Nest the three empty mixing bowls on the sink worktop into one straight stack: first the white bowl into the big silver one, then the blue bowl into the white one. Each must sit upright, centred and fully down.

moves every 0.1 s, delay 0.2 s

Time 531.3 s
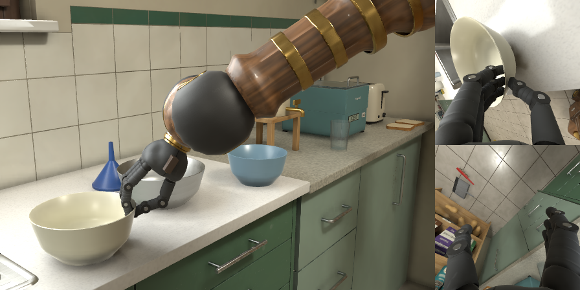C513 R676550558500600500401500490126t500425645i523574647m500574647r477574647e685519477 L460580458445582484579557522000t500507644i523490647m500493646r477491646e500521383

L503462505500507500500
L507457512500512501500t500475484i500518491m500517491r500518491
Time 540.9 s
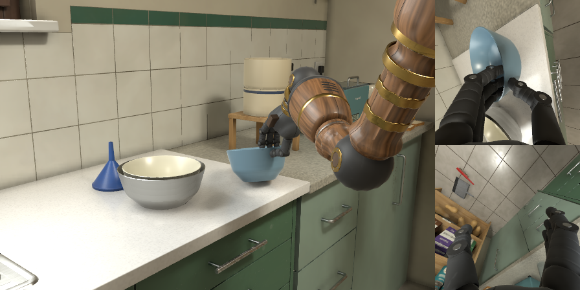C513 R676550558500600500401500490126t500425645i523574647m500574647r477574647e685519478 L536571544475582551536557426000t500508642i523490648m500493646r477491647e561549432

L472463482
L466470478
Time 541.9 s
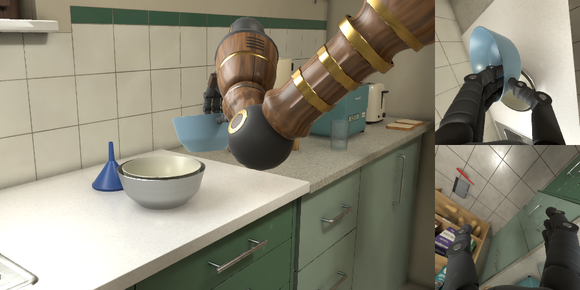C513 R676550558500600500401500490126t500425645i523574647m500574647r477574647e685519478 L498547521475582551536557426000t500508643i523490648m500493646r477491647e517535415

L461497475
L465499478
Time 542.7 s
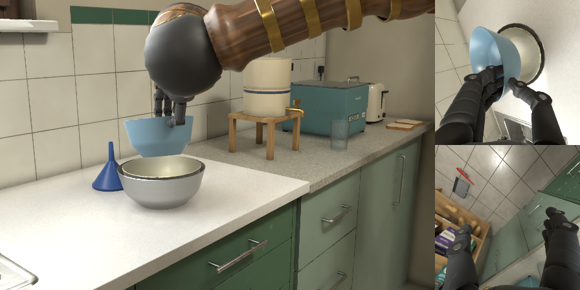C513 R676550558500600500401500490126t500425645i523574647m500574647r477574647e685519478 L473546506475582551536557426000t500508643i523490648m500493646r477491647e491505391

hold
L500500499
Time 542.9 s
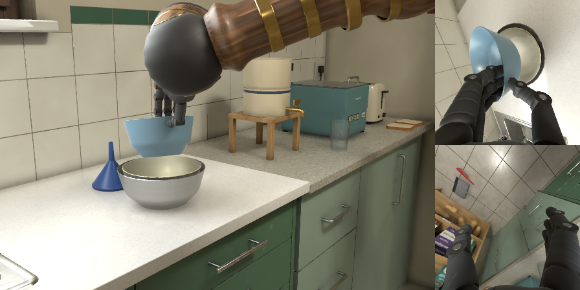C513 R676550558500600500401500490126t500425645i523574647m500574647r477574647e685519478 L473546506475582551536557426000t500508643i523490648m500493646r477491647e491504391

L500510499
L500520500500500500500
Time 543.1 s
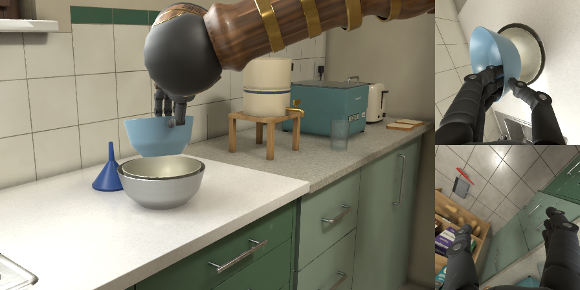C513 R676550558500600500401500490126t500425645i523574647m500574647r477574647e685519478 L473546506475582552536557426000t500508643i523490648m500493646r477491647e491504391

L500527500496500498500
L499530501492500496500t500479489i500522488r500520489
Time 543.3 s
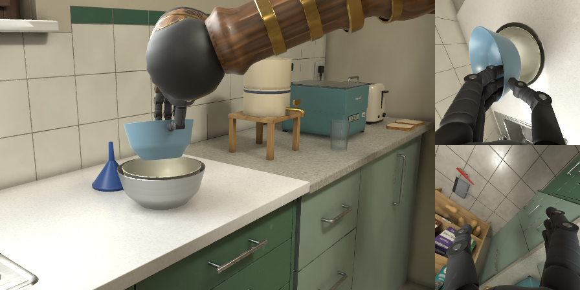C513 R676550558500600500401500490126t500425645i523574647m500574647r477574647e685519478 L473549506475582551536557426000t500508643i523490648m500493646r477491647e492506391

L499526501489500495500
L500519501487500495500
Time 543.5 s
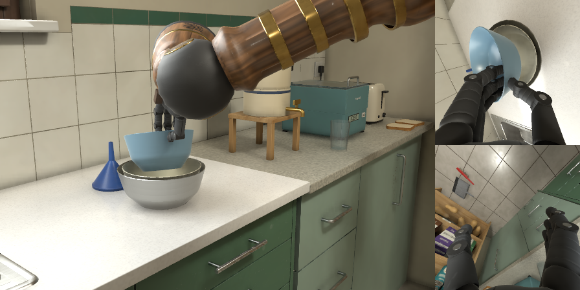C513 R676550558500600500401500490126t500425645i523574647m500574647r477574647e685519477 L473556506477585547537553424000t500508643i523490648m500493646r477491647e494512392

L501512501489500495500
L501508500493500496500
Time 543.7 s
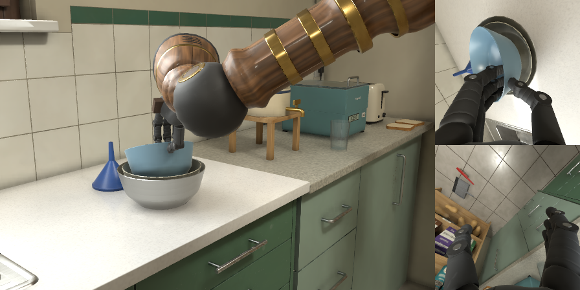C513 R676550558500600500401500490126t500425645i523574647m500574647r477574647e685519477 L472562506481590539539543419000t500508643i523491648m500493646r477492647e499519398

L500506499494500498500
L500506499494500498500
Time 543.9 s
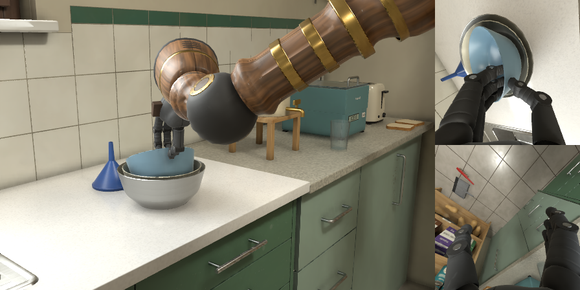C513 R676550559500600500401500490126t500425645i523574647m500574647r477574647e685519477 L473565507485594532541535416000t500508643i523491647m500493646r477492647e503523405

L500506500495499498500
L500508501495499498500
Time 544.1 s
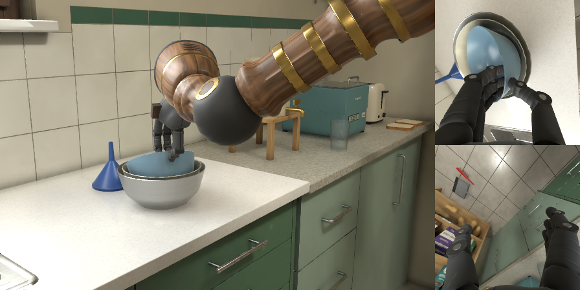C513 R676550558500600500401500490126t500425645i523574647m500574647r477574647e685519477 L473566506487595527541530414000t500508643i523491647m500493646r477492647e504524409

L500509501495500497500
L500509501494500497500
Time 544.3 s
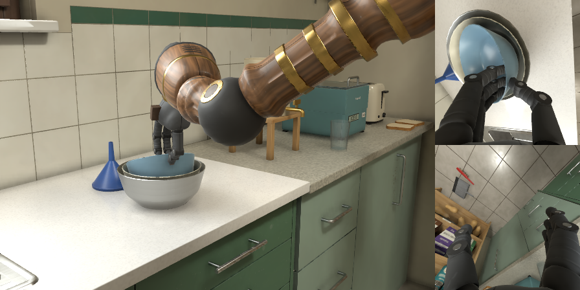C513 R676550558500600500401500490126t500425645i523574647m500574647r477574647e685519477 L473568506488597523543526413000t500509643i523492647m500494646r477492647e506525412

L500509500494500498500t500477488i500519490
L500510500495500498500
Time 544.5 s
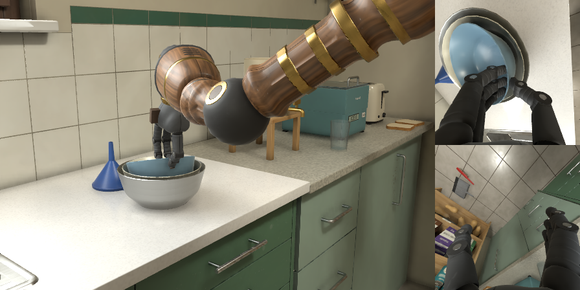C513 R676550558500600500401500490126t500425645i523574647m500574647r477574647e685519477 L473570506491598519543521412000t500509644i523493646m500495646r477493646e508526415

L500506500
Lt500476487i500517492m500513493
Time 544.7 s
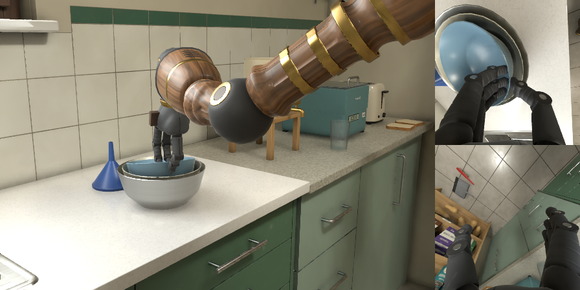C513 R676550558500600500401500490126t500425645i523574647m500574647r477574647e685519477 L473572506493599514543516411000t500510644i523493646m500495645r477493646e510526419

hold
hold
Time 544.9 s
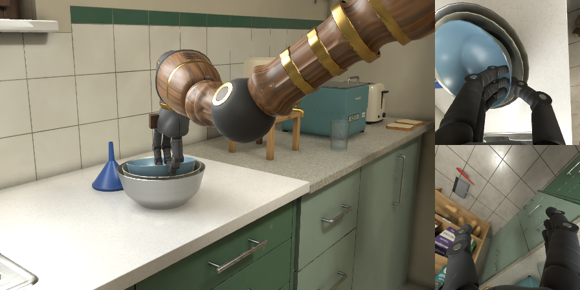C513 R676550558500600500401500490126t500425645i523574647m500574647r477574647e685519477 L473574507494599513543515411000t500510644i523494646m500495645r477493646e511526421

L500499500499500499500t500487494i500509496m500507497r500509496
L500498500t500501500i500501500m500501500r500501500
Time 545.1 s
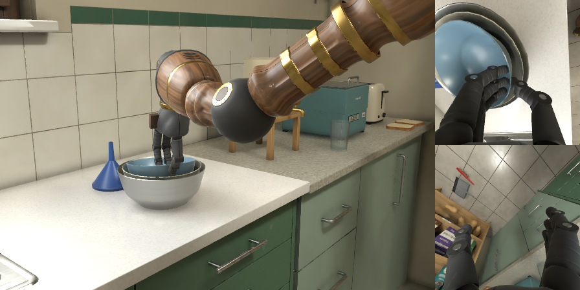C513 R676550558500600500401500490126t500425645i523574647m500574647r477574647e685519477 L473573506493599513543515411000t500510644i523494646m500495645r477493646e511526421

L500495500500500500500t500502500i500499500m500498500r500499500
L500491499t500502500i500497500m500497500r500497500
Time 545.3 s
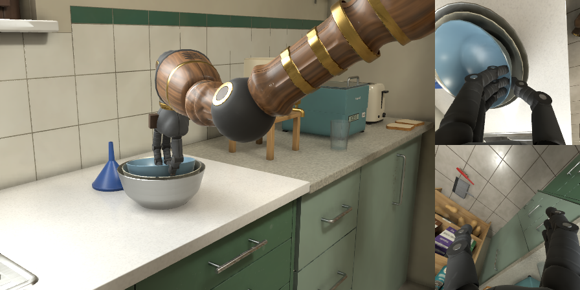C513 R676550558500600500401500490126t500425645i523574647m500574647r477574647e685519478 L473573506494599512543514411000t500511645i523493646m500495646r477493646e511526421

L501485499t500503499i500496499m500496499r500496499
L501479499t500507499i500491500m500490500r500491500
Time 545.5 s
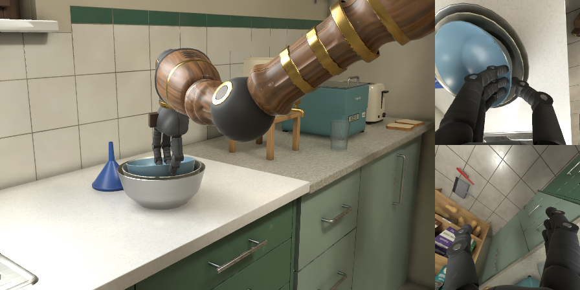C513 R676550558500600500401500490126t500425645i523574647m500574647r477574647e685519478 L473572507494599512543514411001t500513645i523492647m500494646r477492646e510526421

L502471496t500517500i500483501m500482501r500483501
L504466492502500501500t500523500i500479501m500476501r500479501
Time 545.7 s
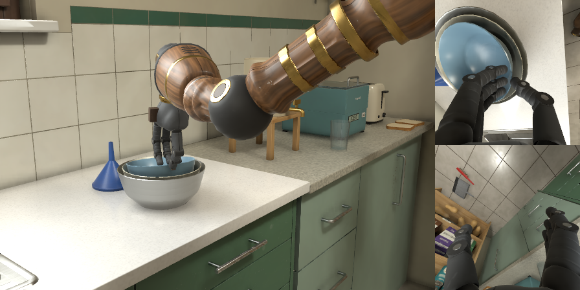C513 R676550558500600500401500490126t500425645i523574647m500574647r477574647e685519478 L473569506494599513543514411005t500514645i523490646m500492645r477490646e510525421

L507464484504500502500t500527500i500477501m500473501r500477501
L510465477506500503500t500521500i500477500m500476500r500477500
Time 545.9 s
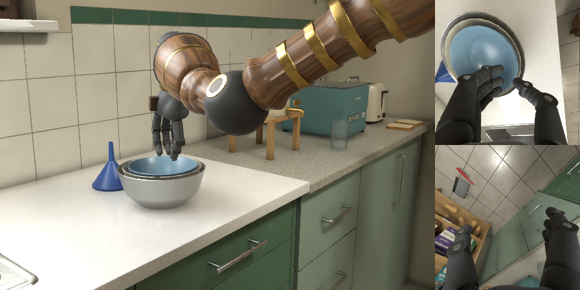C513 R676550558500600500401500490126t500425645i523574647m500574647r477574647e685519478 L473562505494599513543515411023t500522645i523481647m500482646r477481646e508523420

L512471474507500503500t500514500
L512479474506500502500m500492500
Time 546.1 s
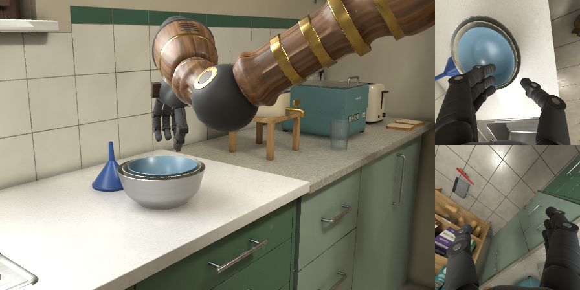C513 R676550559500600500401500490126t500425645i523574647m500574647r477574647e685519478 L475554502491598517543519412053t500537645i523468647m500466647r477468647e504521414

L511485480504500501500
L509489486503500500500
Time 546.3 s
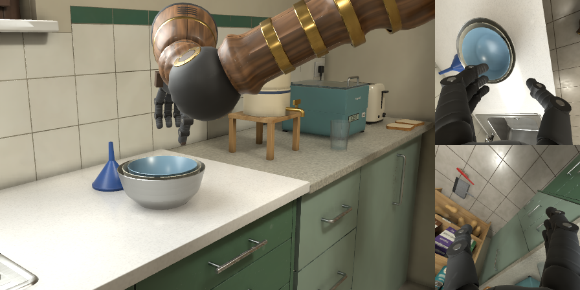C513 R676550558500600500401500490126t500425645i523574647m500574647r477574647e685519478 L478548496488597522542525413071t500545645i523457647m500456646r477457647e497514403

L505494493
L502498498
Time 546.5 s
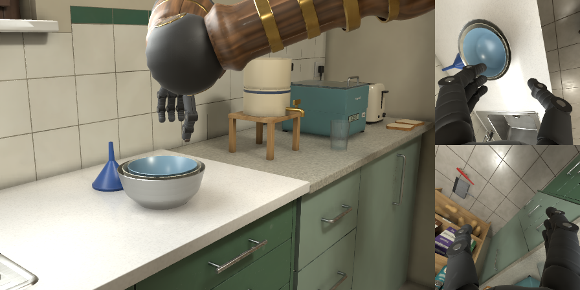C513 R676550558500600500401500490126t500425645i523574647m500574647r477574647e685519478 L480545492487596525542528414074t500546645i523455647m500455647r477455647e491504394

hold
hold
